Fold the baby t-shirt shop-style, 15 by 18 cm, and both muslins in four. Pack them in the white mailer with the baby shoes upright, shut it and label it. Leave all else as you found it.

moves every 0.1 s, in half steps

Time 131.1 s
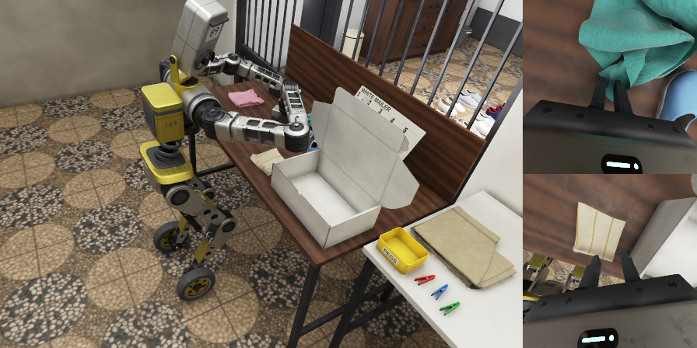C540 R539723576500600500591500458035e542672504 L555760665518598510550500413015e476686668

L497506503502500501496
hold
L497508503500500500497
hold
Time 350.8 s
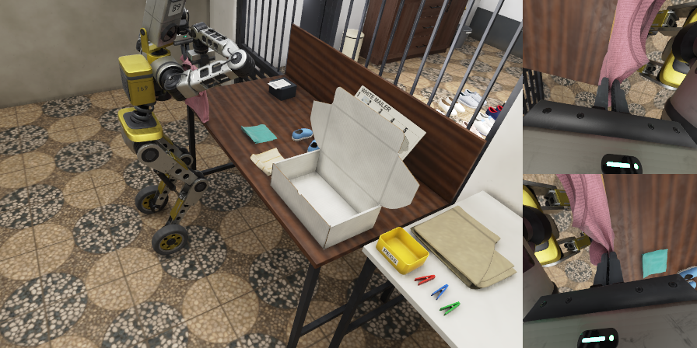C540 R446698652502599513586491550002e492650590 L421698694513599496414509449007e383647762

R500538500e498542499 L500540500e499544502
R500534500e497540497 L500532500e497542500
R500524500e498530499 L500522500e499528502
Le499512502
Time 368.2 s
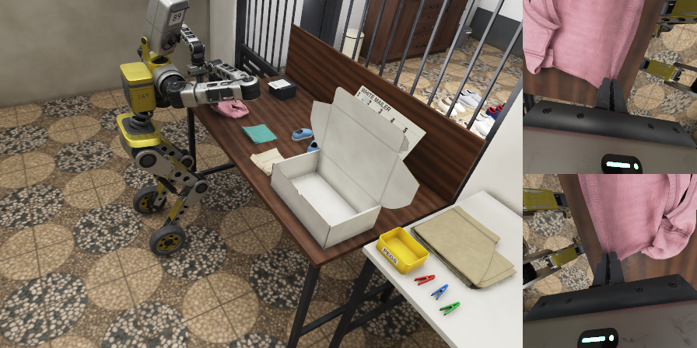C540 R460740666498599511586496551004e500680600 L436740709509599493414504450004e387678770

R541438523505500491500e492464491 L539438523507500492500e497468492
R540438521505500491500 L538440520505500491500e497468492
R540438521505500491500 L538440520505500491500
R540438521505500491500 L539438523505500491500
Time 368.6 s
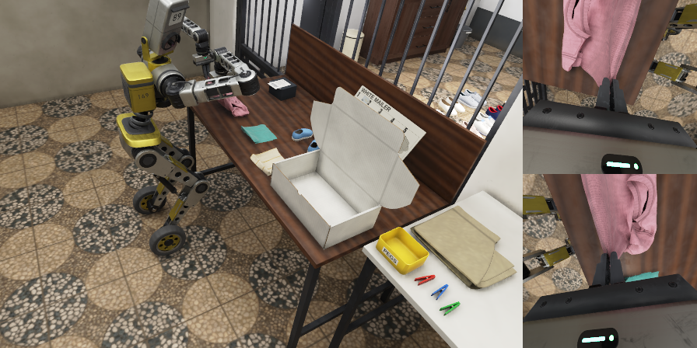C540 R468728670504599514585489551004e499673598 L443728713514599496414510450004e387672768

R540440521504500493500 L539438523504500493500
R540438521504500493500 L539438523504498493500
R541438523505500491500 L538438520505498491500
R541440523506500490500 L538440520506500490500
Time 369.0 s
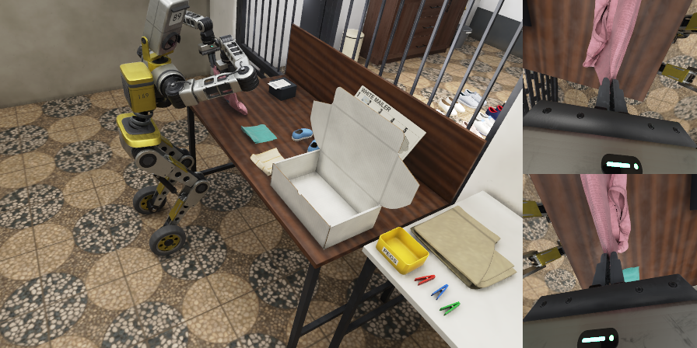C540 R478713676510598518584482551004e497668599 L453713718521598500415518450004e388667766

R541446523506502490500 L540444521506500490500e508476488
R543448524506502490500 L543450524506500490500e508476488
R544452522508500488500 L544452522508500488500
R544452522509500487500 L546452524508500488500
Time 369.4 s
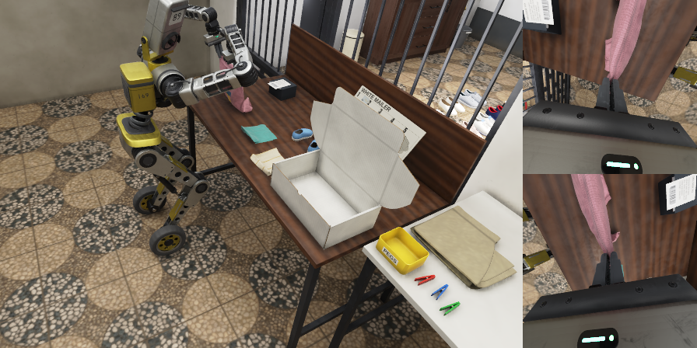C540 R487701681518596523583473549004e495665600 L462701723528596504417527451004e390663764

R544452522508500488500e489480506 L544452522508500488500
R544452522506500487500 L543452524507500485500
R543450524506500487500 L543450524507500485500
R543450524509500487500 L544450522508500488500
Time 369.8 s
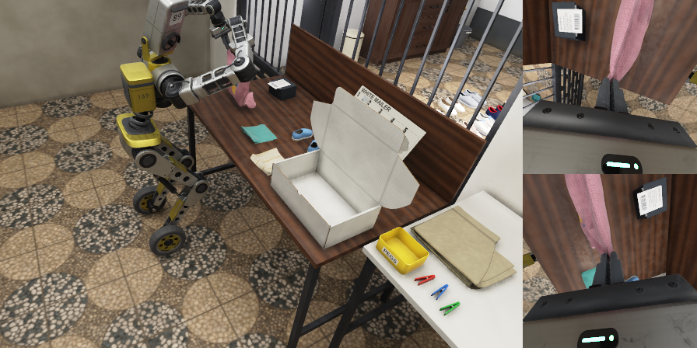C540 R497690686526593527580463548004e493661603 L471690728537592509420537453004e393660761

R544452522509500487500 L544452522508500488500
R544452522508500488500 L544452522506500487500e512480484
R543450524508500488500 L543450524506500487500
R543452524506500487500 L544454522508500488500
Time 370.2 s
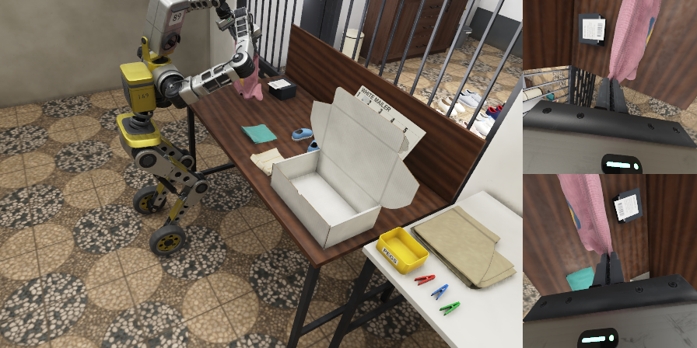C540 R506679691534588533576454545004e492658606 L481679734545588514423546455004e397656758

R546468524506500490500 L547470525508500488500
R549486526506500490500 L547486528506498490500
R549494529505500491500e497500519 L549494529505498491500
R549494529505500491500e497498521 L549494529505500491500
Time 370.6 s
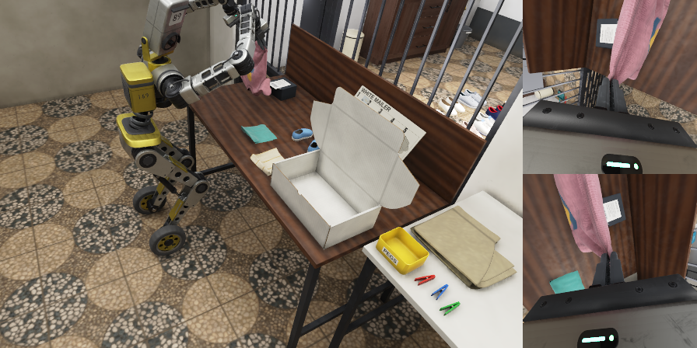C540 R515675696540585536573447544004e491657611 L490675739550585518427553457004e402656755

R549490529505500491500e497502521 L549492529505500491500
R546494526505500491500 L546492526505500491500
R528496516 L529496515
L509498505
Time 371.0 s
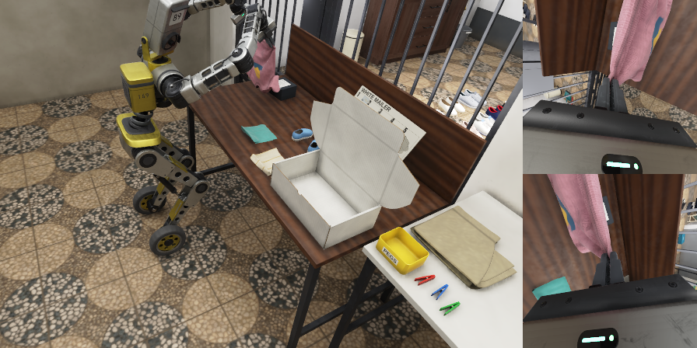C540 R526673702544581539570442542004e490658616 L501674745555581520430558459004e406657753

hold
R500500500
hold
hold
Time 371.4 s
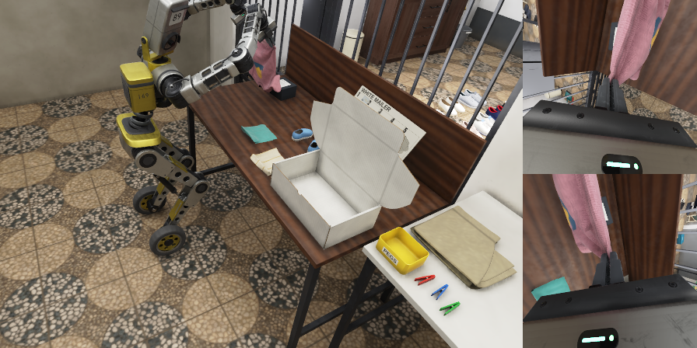C540 R526673702545581539570442542004e490658616 L501673745555581520430558459004e406657753

hold
hold
hold
hold
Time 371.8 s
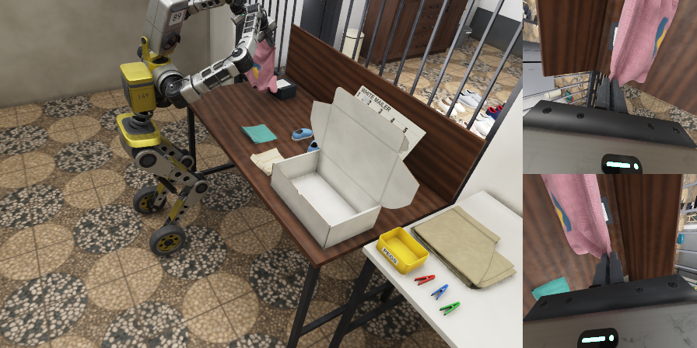C540 R526673702544581539570442542004e490658616 L500673745555581520430558459004e406657753

hold
hold
hold
hold
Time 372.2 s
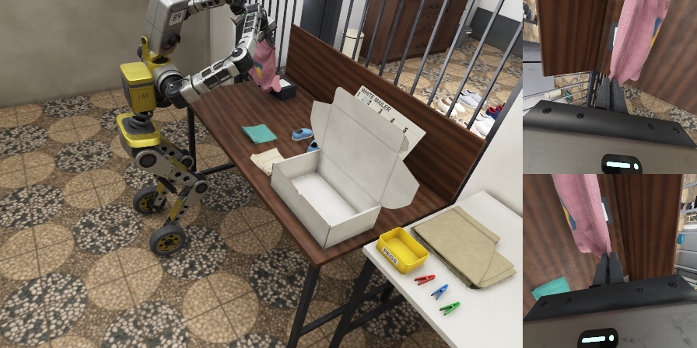C540 R525673702544581539570442542004e490658616 L500673745555581520430558459004e406657753

hold
hold
hold
hold
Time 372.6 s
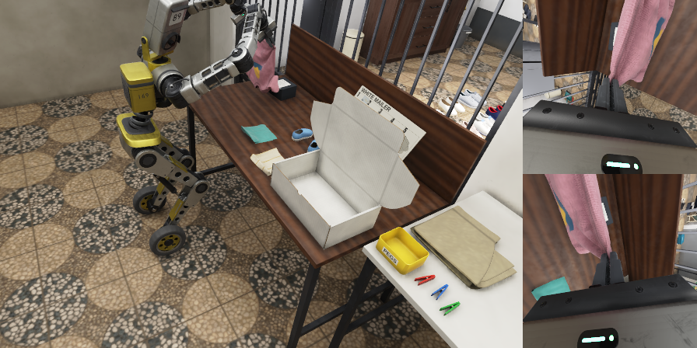C540 R525673702544581539570442542004e490658616 L500673745555581520430558459004e406657753

hold
hold
hold
hold
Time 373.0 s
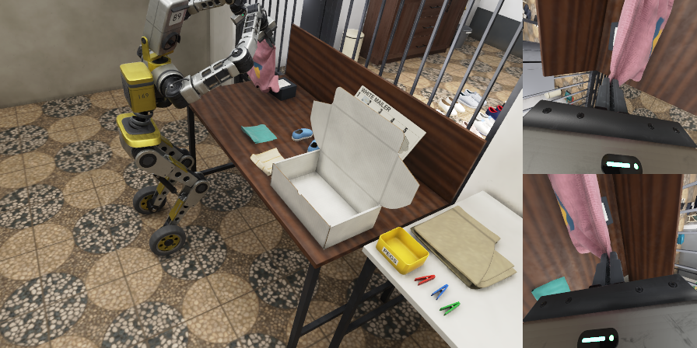C540 R525673702544581539570442542004e490658616 L500673745555581520430558459004e406657753

hold
hold
hold
hold
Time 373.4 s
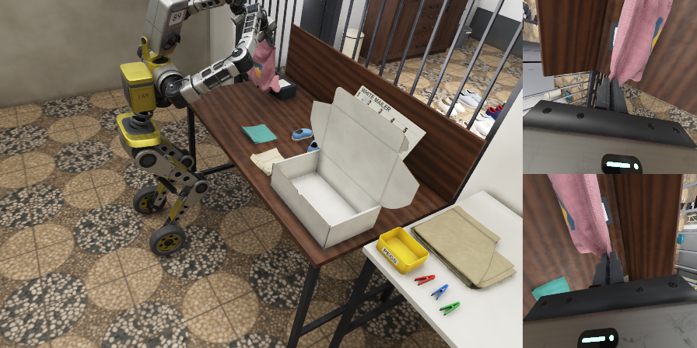C540 R525673702544581539570442542004e490658616 L500673745555581520430558459004e406657753

hold
hold
hold
R492524493499500502500 L492524493499500502500
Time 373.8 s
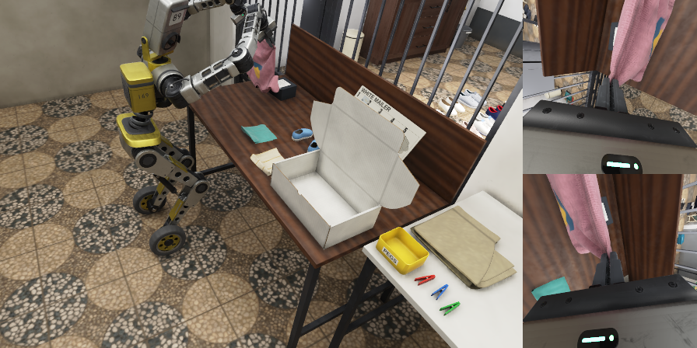C540 R525673702544581539570442542004e490658616 L500673745555581520430558459004e406657753

R485548487498500506500 L485548487496500505500
R483558486496500507500 L483558486495500509500e491514513
R482556484495500509500 L482554484495500509500
R471550478494500510500 L470550479494500510500
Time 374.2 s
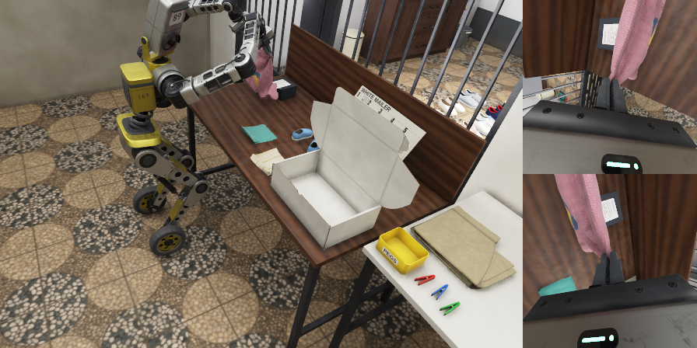C540 R522683700541583537572445543004e494662611 L498683742552584518428554457004e404660756

R461544474492500512500 L461546477492500512500
R457542473492500512500e506506478 L457542473494500513500
R457542473492500512500e504504480 L457540473494500513500
R457540473493500515500 L457540473492500512500
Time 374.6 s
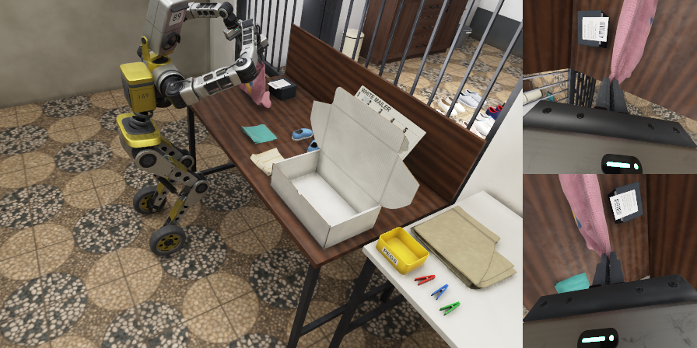C540 R514693694534588532576454546004e495664606 L489693737544589514423546455004e401662759

R457542473493500515500 L456542475492500512500
R457542473492500512500 L457542473493500515500
R457542473492500512500 L458542475493500515500e489504506
R458540475491500513500 L457540473492500512500e488506508
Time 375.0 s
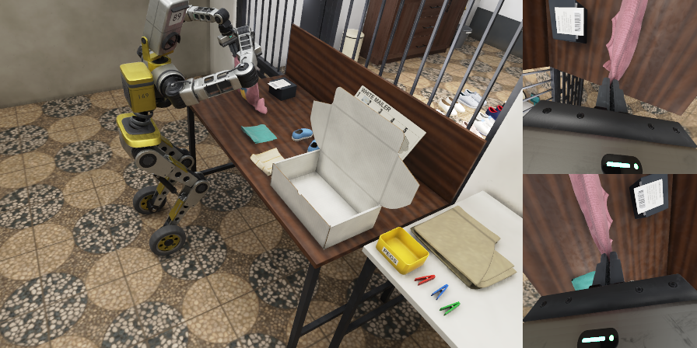C540 R504704688524593527581465548004e497668603 L479704730535593508419534452004e399665762

R458540475491500513500 L457540473492500512500e489512509
R457542473491500513500 L457542473493500515500e492514509
R458542472494500513500 L458542475493500515500e493512508
R457540473494500513500 L457540473492500512500
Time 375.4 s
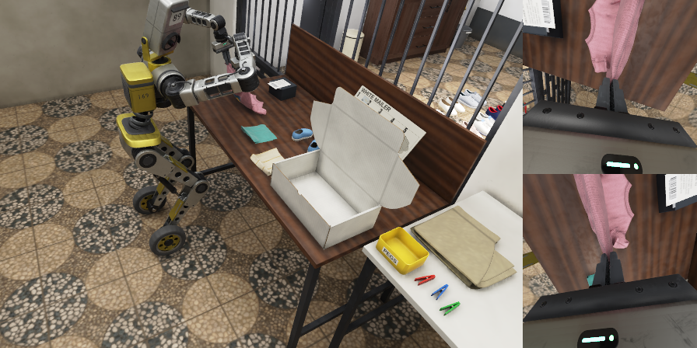C540 R494713682515596521583476550004e498671600 L469713724526597503416524451004e396667764

R457542473491500513500 L457540473492500512500
R457544473491500513500 L456544475493500515500
R457546473492500512500e504512490 L456546475493500515500
R456546475492500512500 L456546475492502512500
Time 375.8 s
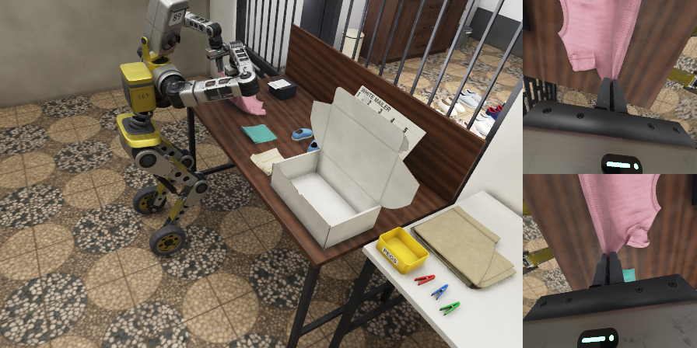C540 R486721676507598516585485550004e499675597 L461721719517598498415514450004e395671765

R456546475494500513500 L456546475492500512500
R456548475494500513500 L456548475492500512500
R456546475492500512500 L457546473492500512500
R456546475492500512500 L456546475492500512500e497510503
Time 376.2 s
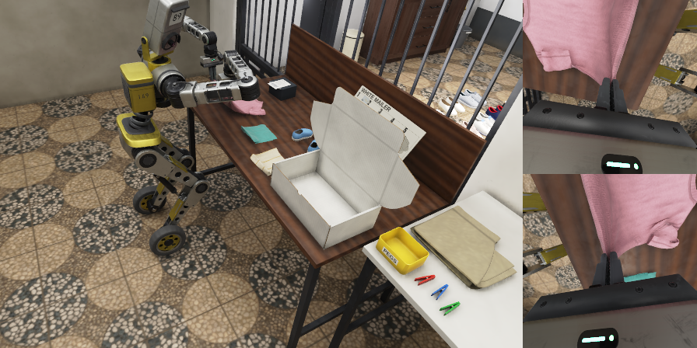C540 R475733670497599511586497551004e500679596 L450732713508599492414503449004e394675767

R457546473492500512500 L456548475494500513500e499510504
R457546473494500513500 L456546475494500513500
R456546475494500513500 L456546475492500512500
R456546475492500512500 L456546475492500512500
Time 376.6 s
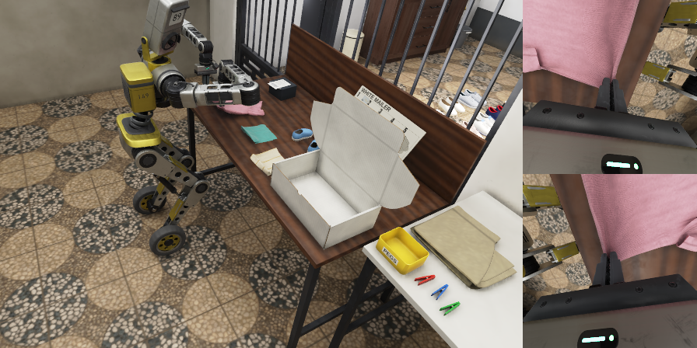C540 R465743664488599506586507551004e501685595 L440743707499599487414492449004e394679768

R457544473492498512500e502522504 L457544476492500512500
R463538479494500510500e503516500 L463538479494500510500
R469530481495500509500 L469530481495500509500
R470528482495500509500 L470526482495500509500
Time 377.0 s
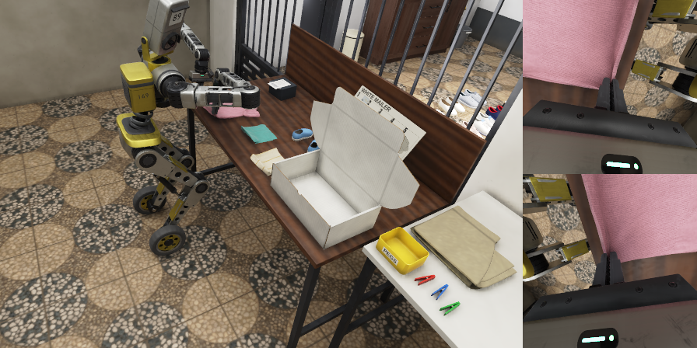C540 R457751659481598501585516550004e502689596 L432751702491598482415483450004e395684769

R470526482495500509500 L470526482495500509500
R470526482495500509500 L470526482495500509500
R473524485496500507500 L473524485496500507500
R484516491498500506500 L482516490
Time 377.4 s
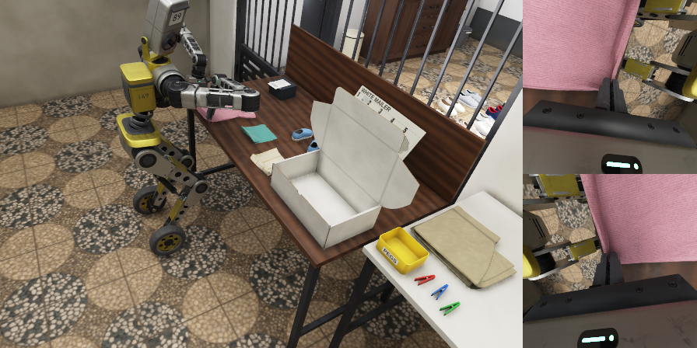C540 R451757656475597497584523550004e502693596 L426757698485597479416476450004e396687769

L494506498499502502500
hold
R500500500
R498500499500500500510 L500500500500498500510
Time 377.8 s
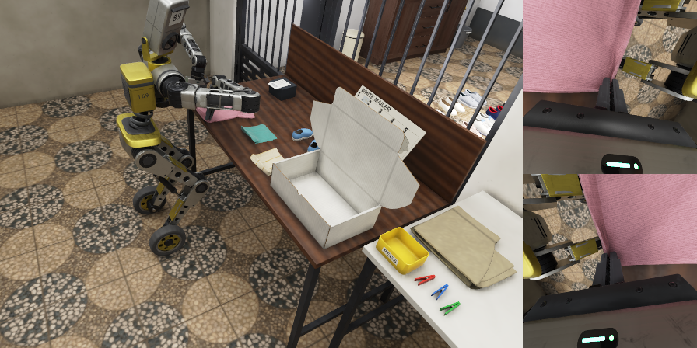C540 R450758655474596497583524550004e502694596 L425758698484596479416476451004e396688769

R495502496499500502506 L497500497499498502507
R493504496499500502506 L491502495499500502506
R491504495499500502500 L491504495499502502500
R491504495499500502510 L491504495499500504510
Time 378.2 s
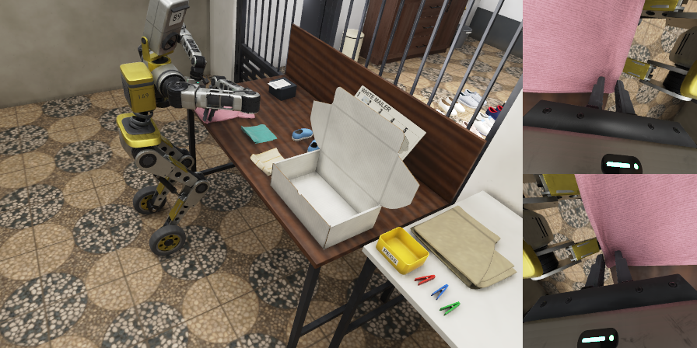C540 R449758654473596496583526550020e502695596 L424758697484596478416475451020e396689769

R491504495497500503500 L491504495
R490504494497500503500 L490504494497500503500
R485502490496500507500 L482504490495500506500
R479502484494500510500 L474504488494500510500
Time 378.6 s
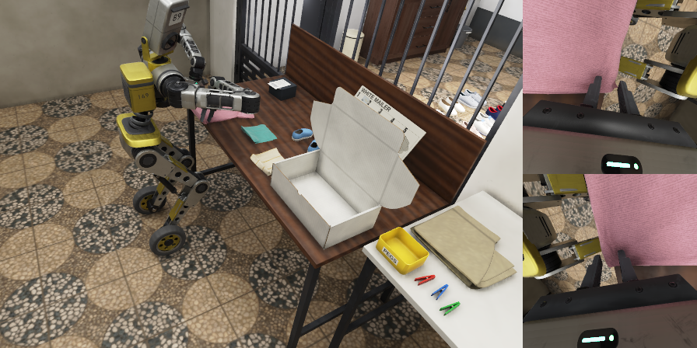C540 R446758653470595494582529549030e502695596 L421758696481595476417471452030e396689769

R473504482492500512500 L471504488494500513500e500504500
R475500483492500512511 L472500486494500513511e503500500
R488480490 L485480493
R503458500500500500512 L499458502499500502518
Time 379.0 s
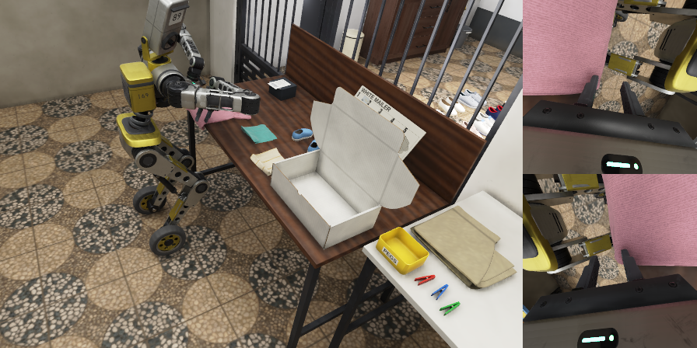C540 R442757650464593490580536548041e502696596 L417757693474593473420464453041e396689769

R509444505 L509444505500500497500
R512438508503500497510e498460493 L512438508501500496510
R528438516504500493500e497452495 L528438516505500494500
R546438526506500490510 L546438526506500490510
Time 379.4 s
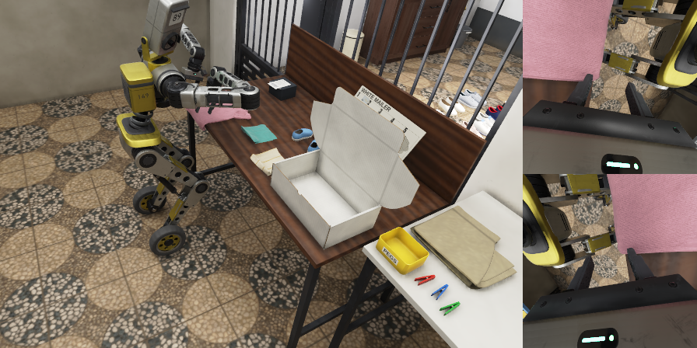C540 R445745651466594492581533548060e501687594 L419745695477594474419466452060e393682769

R555436532508500488500 L555438532508500488500
R556436533508500488510 L556438533508500488510e497464492
R555438534506500487500 L555438532508502488500
R555438532506500487510 L555438532506500487510
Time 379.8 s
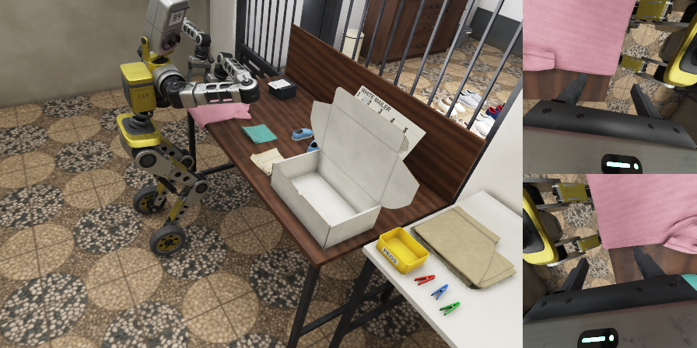C540 R458729659476597498584522550080e500680594 L432729703486597480416478451080e392675768

R555438532508500488500 L555438532506500487500
R553438533509500487510 L556436530509500487510
R553438533507500485500 L556436530509500487500
R552442529506500487500e491468513 L550442530508500488500e508472488
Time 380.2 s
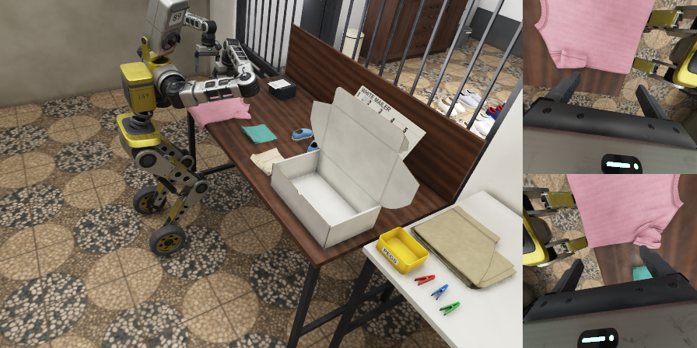C540 R470715666485599504586511551100e499674596 L444715710496599485414489450100e393670766

R532464518 L531466519
R510488506 L510490506
hold
L500500500
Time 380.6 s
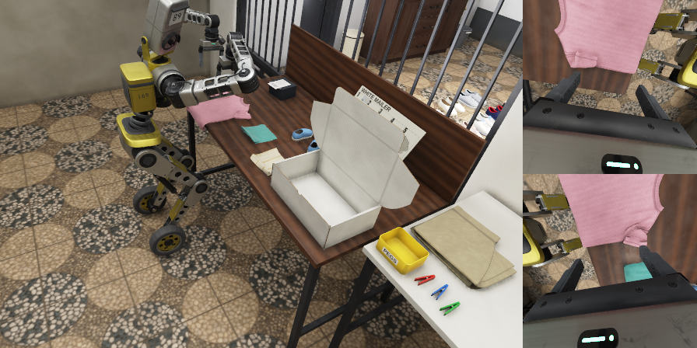C540 R474711669488599505586508551100e498671598 L448711712499599487414492450100e394667765

hold
hold
R513528516503500497483 L520528504501500496484
R525554532504500495466 L540554506502500494467
R533564539502500494500 L549566508504500495500
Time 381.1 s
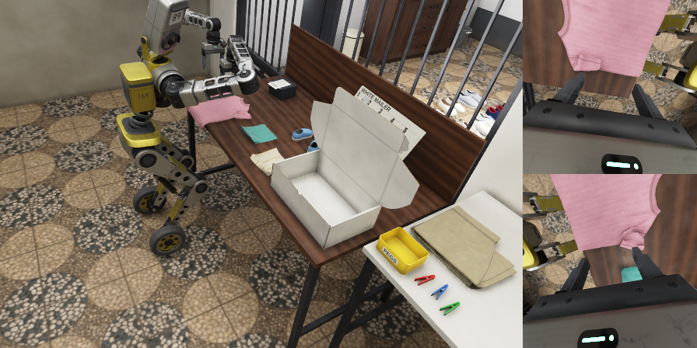C540 R477716672490599507586505551066e499674600 L453716713501599488414495450070e396670765

R531562537502500494484 L547564509504500495480
R528562538504500495500e506524524 L546562508502500494500e528520495
R530564536504500495483e504522522 L546562508502500494483e526518494
R530562536504500493500 L547562507504500493500
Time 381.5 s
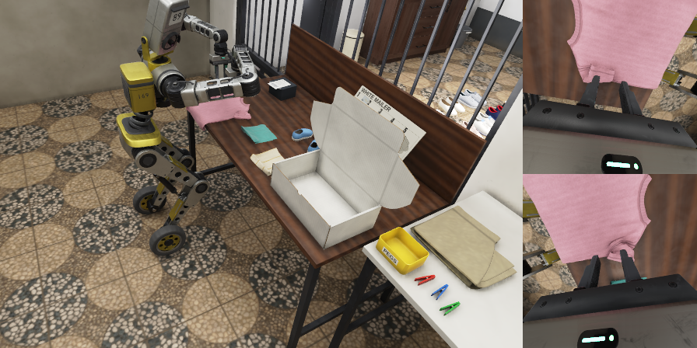C540 R483730681494599508586501551033e500679605 L463730715504599490414499450033e403674764

R530562539504500493484 L547562507504500493484
R530562539504500495500 L547560509502500494500
R531562537504500495483 L547562509502500494483
R530562536505500494500 L547562507502500494500
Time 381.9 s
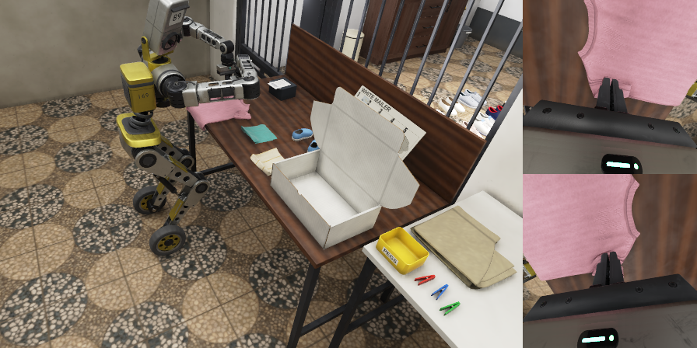C540 R490744689498599511586496551000e501686612 L473744717508599493414504450000e410681762

R527558536505500494500 L543560505502500494500e532526485
R519548521 L527548505e519516490
R506536508 L510534504
R502530501 L502528501501500498500
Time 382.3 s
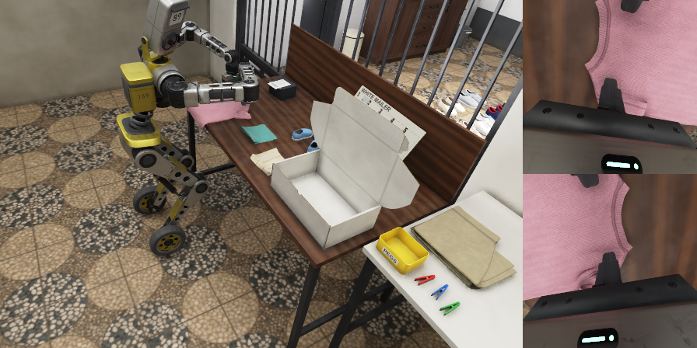C540 R494755694500599513586493551000e501692616 L480755718511599494414506450000e415686760

R502528501 L502530501
R504522501 L503524503
R506516502 L505514504
R513508509e498498509 L515508507
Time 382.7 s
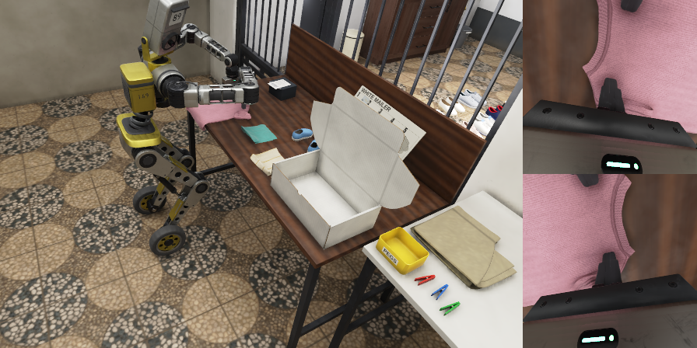C540 R495760694500599513586493551000e501695616 L480760718511599494414507450000e415688760

R522502514 L525502514
R530502518 L530502518
R531502516 L530502518
R530502518 L530502518
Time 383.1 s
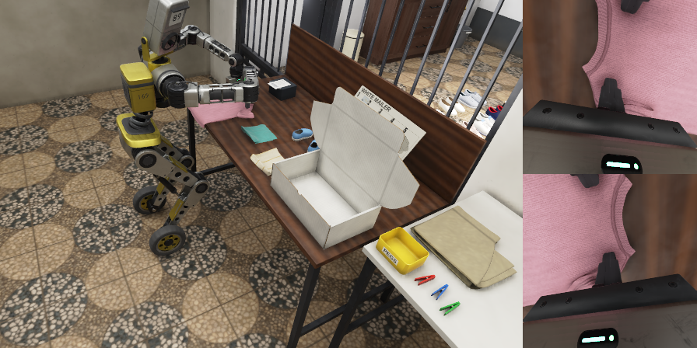C540 R499760697500599513586493551000e500695619 L485760721511599494414507450000e418690758

R530500518 L530502518
R530500518 L530502518
R530502518 L530502518
R530502518 L531502516
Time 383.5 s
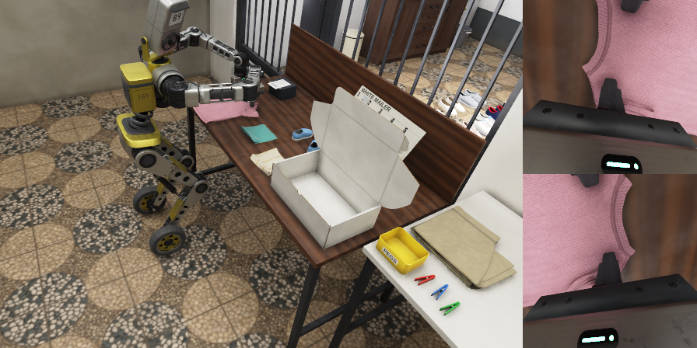C540 R506760702500599513586493551000e499696623 L492760725511599494414507450000e421691756

R527496515 L528498516
R518474510 L518476510e507486492
R503450503498500499515 L503450503500500500515e494468500
R485436484 L480434493
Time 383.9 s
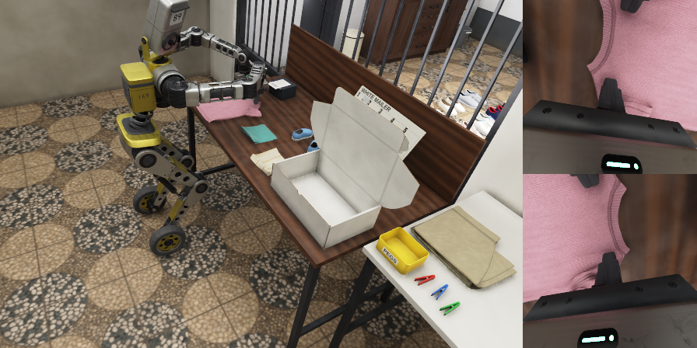C540 R510755704500599512586493551012e498694626 L496755728511599494414507450012e423689754

R472434471500500500518e509458463 L459434489500500500518
R466434466 L452434488
R465436464500500500515 L452436488500498500515
R465438464 L452438488
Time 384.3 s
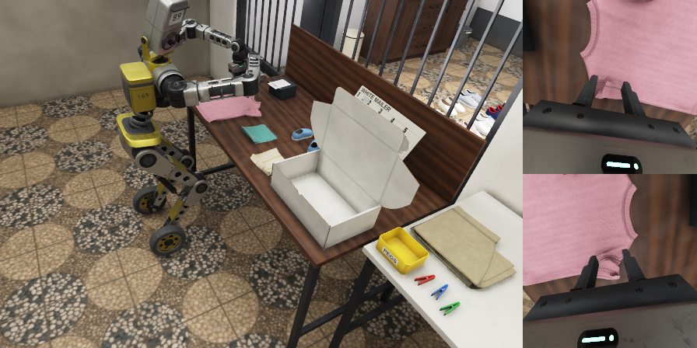C540 R503740697501599513586493551045e500685618 L487740725511599494414507449045e415681758

R465436464500500500515 L454436486500500500515
R465436464 L452436488e464464511
R466436466499500502515e495462469 L452436488499500502515e465464510
R466436466 L452436488
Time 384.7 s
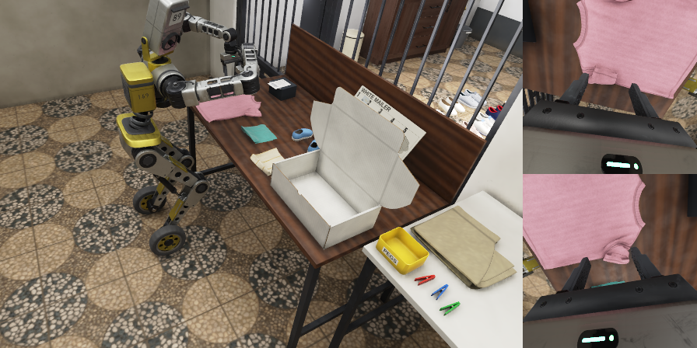C540 R497728690501599513586492551073e499678610 L477728722512599495414507449073e407673761

R466436466500500500515 L452436488500500500515
R465436464 L452436488
R468440467 L455440488
R480464480499500502500 L472464492
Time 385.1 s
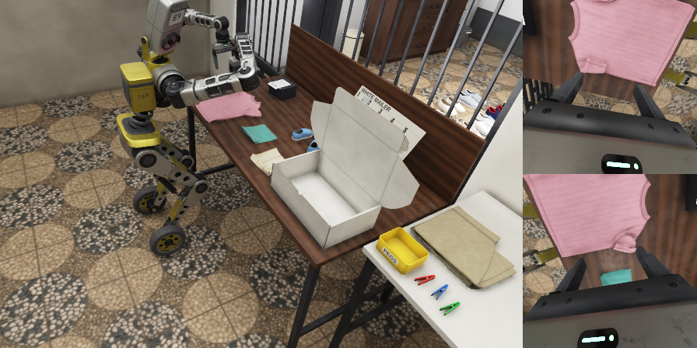C540 R488712681501599513586492551090e498672604 L466712719512599495414508449090e400668763

hold
hold
hold
R501508517500512500494 L485510495500486503494
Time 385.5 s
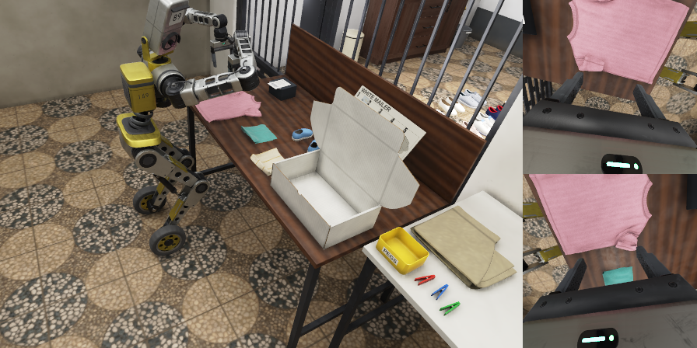C540 R488711680501599512586493551090e498671604 L465711719512599494414507449090e400667763

R502514534500524503488 L471520491500472506488e489492501
R503516539499530504500 L467522490500468506500
R504516538500530503495 L467522490500468506495
R504518538500530503500e494494534 L465522488502468507500
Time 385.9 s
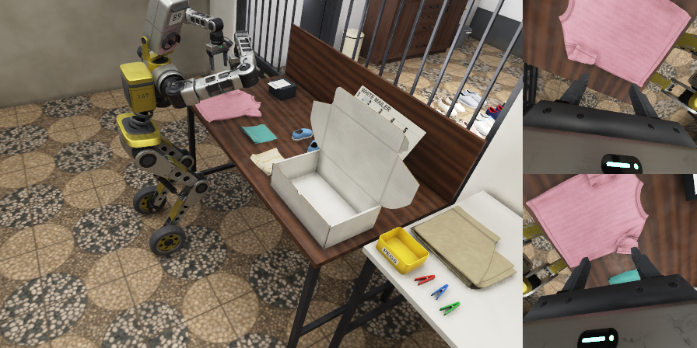C540 R488713687501599512594495535073e497671611 L459715717509600497425505434073e397666763

R503518539500528503494 L465522488502468507494
R501516538500528503500 L465522488500468506500
R503516537499530502494 L465522488499468507494
R504516538499530502500 L465522488499468507500
